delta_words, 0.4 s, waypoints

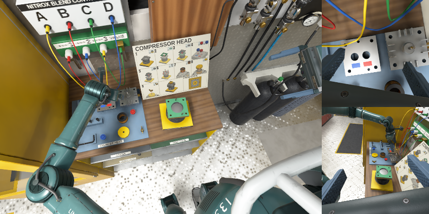R 349 412 291, -95 29 -13, -22 -31 92, 110. L -236 693 386, -8 90 42, 98 15 -14, 104. Base. Camera 807, 0 91 42, 100 0 0

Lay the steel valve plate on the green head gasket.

R right 0 L left 44 down 34 away 8 tipaway 8 ccw 20 tipright 8 B500500500
